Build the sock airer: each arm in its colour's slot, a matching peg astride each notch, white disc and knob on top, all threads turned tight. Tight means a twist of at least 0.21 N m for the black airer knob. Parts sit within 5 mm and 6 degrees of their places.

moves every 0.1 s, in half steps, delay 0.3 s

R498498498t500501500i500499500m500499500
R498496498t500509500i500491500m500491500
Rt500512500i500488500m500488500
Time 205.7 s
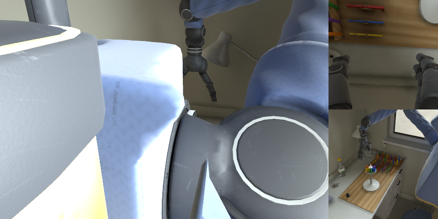C525 R528590484499600500403500526152t500408677i515590678m485590678e595473401

Rt500511499i500489499m500489499
Rt500508499i500490499m500490499
Rt500506500i500489500m500489500
Rt500506500i500488500m500488500
Rt500506500i500488500m500488500
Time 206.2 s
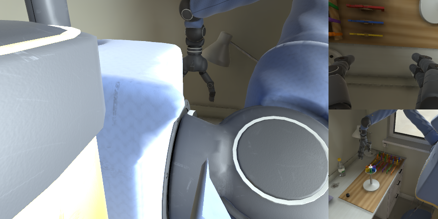C525 R528589484499600499403499526135t500420677i515578678m485578678e595473401

Rt500507500i500488500m500488500
R498496498t500508500i500488500m500488500
R495494497t500509500i500488500m500488500
Rt500509500i500488500m500488500
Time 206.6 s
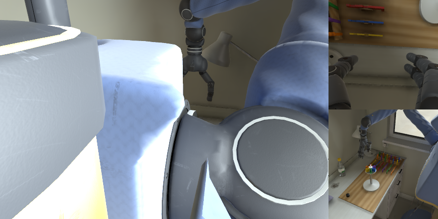C525 R528589484499600499403500526112t500429677i515563678m485563678e595473401

Rt500509500i500488500m500488500
Rt500510500i500488500m500488500
Rt500510500i500488500m500488500
Rt500511500i500488500m500488500
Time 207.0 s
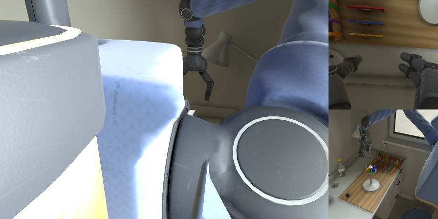C525 R528589484499600499403500526084t500440677i515547678m485547678e595473401

Rt500512500i500488500m500488500
Rt500512500i500488500m500488500
Rt500512500i500489500m500489500
Rt500512500i500495500m500495500
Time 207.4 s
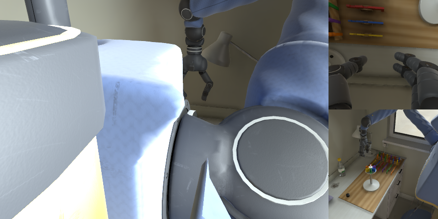C525 R528589484499600499403500526060t500451677i515534678m485534678e595473401

R500498498t500513500i500496500m500496500 B500501500
R502498498t500513500
R502496498t500503499i500495499m500495499 B499502500
R504496499t500511495i500489496m500489496 B499503500
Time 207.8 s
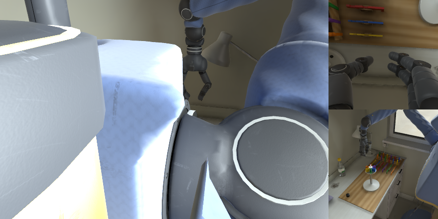C525 R528589484499600499403500526032t500467677i515521678m485521678e595473401

R504496499t500504499i500498499m500498499 B499504500
R504498499t500511497i500495498m500495498 B499504500
R506498499t500514495i500492497m500492497 B499504500
R510498498t500496502i500505502m500505502 B499505500
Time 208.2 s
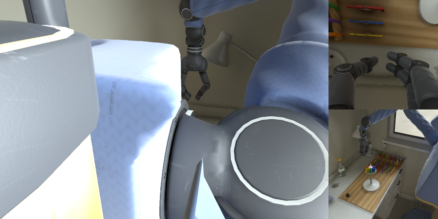C525 R528589484499600499403499526015t500478675i515516677m485516677e595473401

R512498497 B499506500
R510498498 B499506500
R510496498 B498507500
R514496497 B498507500
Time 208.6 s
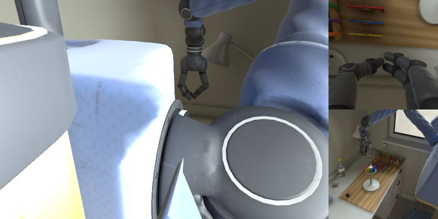C525 R528589484499600499403499526000t500490672i515510675m485510675e594473400

R514496497 B498508500
R514498499 B498508501
R516498498 B498509500
R516498498 B498510500
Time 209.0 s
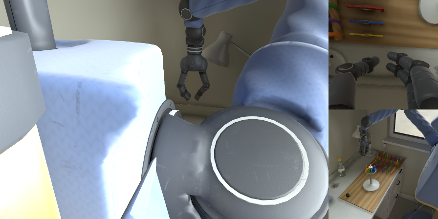C525 R528589484499600499403499526016t500480676i515518678m485518678e593474399

R518496498 B497510500
R518498498e507500494 B497510500
R521496495 B497511500
R522498497 B498512500
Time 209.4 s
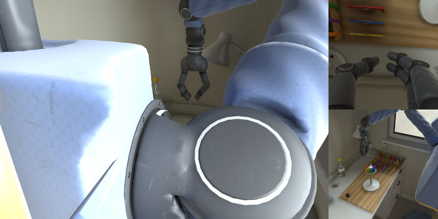C525 R528589484499600499403499526017t500479676i515519678m485519678e592474398

R522498499 B497512501
R522498499 B497512500
R524496497 B497513500
R526496496 B497514500
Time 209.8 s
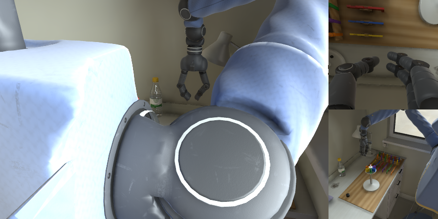C525 R528589484499600500403499526017t500479676i515519678m485519678e588474396

R526498498 B497514501
R524498499 B497514500
R526498498 B496514500
R528498496e510500492 B496515500
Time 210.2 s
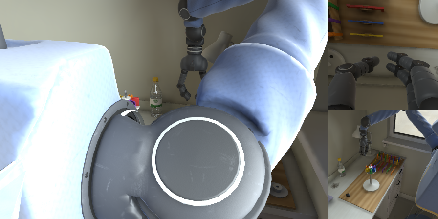C525 R528589484499600500403499526017t500479676i515519678m485519678e585474394

R528496496 B496515500
R528496498 B497515500
R530496497 B496515501
R533498499 B496516501
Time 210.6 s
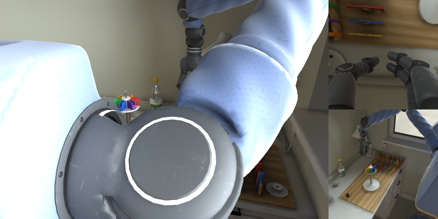C525 R528589484499600499403499526017t500479676i515519678m485519678e583474392

R530496497 B496516500
R530496497 B496517500
R533496499 B496517500
R533498499 B496517500
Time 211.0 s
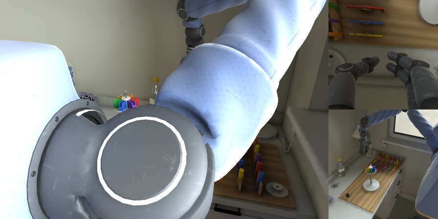C525 R528589484499600499403499526017t500479676i515519678m485519678e578475390

R532498497e508502492 B496517500
R532498497 B496517500
R532496497 B496517500
R534496496 B496517501
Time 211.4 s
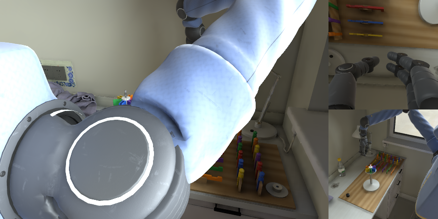C525 R528589485499600500403499526017t500479676i515519678m485519678e575475388

R534498498 B496518501
R533496499 B496518500
R533498499 B496518500
R534496496 B496517500
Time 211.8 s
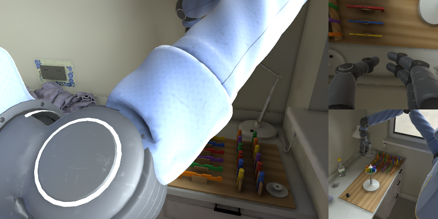C525 R528589484499600500403499526017t500479676i515519678m485519678e570475385

R534498496e507502494 B495517500
R534496496 B495518500
R532496497 B496518500
R533496499 B496517500
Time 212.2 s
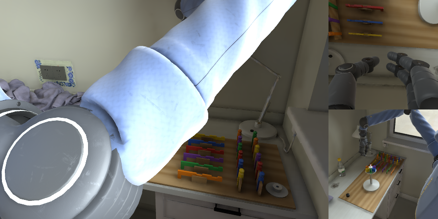C525 R528589485499600500403499526017t500479676i515519678m485519678e563476383

R534498498 B496517501
R534496496 B496517501
R532496497 B496517500
R532496497 B496518500
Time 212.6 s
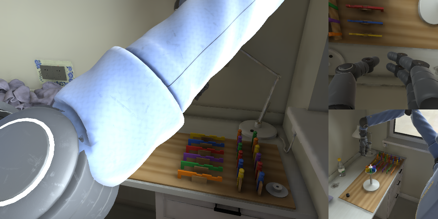C525 R527589485499600500403499526017t500479676i515519678m485519678e557476381

R532496497 B496518500
R531496499e502502500 B496517500
R533498499 B496516500
R532496497 B496516500
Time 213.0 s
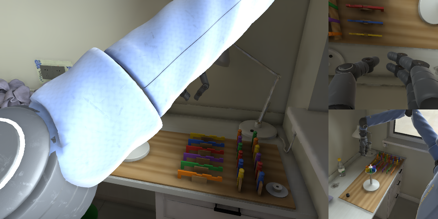C525 R527589485499600500403499525017t500479676i515519678m485519678e553477380

R532498495 B496516500
R528498498 B496516501
R528498498 B496516501
R528496498 B496515500
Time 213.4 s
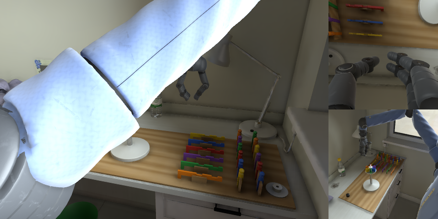C525 R527589485499600500403499525017t500479676i515519678m485519678e546477378

R526496498 B496515500
R528496498 B497515500
R526496498 B497514500
R526496498e499502504 B497514500
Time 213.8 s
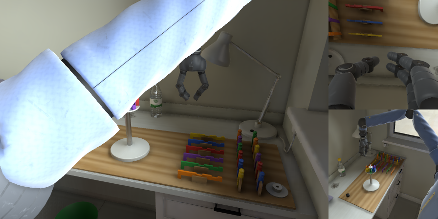C525 R527589485499600500403499525017t500479676i515519678m485519678e541478377

R526498496 B496514501
R524496499 B497513500
R524496497 B497512500
R526498498 B497512500
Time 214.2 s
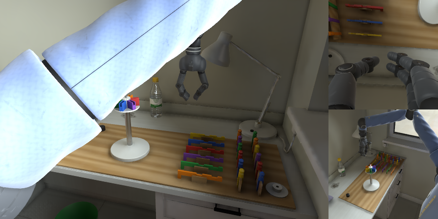C525 R527589485499600500403499525017t500479676i515519678m485519678e537478377

R522498497 B497512500
R518496498 B497512500
R518496498 B497511500
R518496498 B498510500
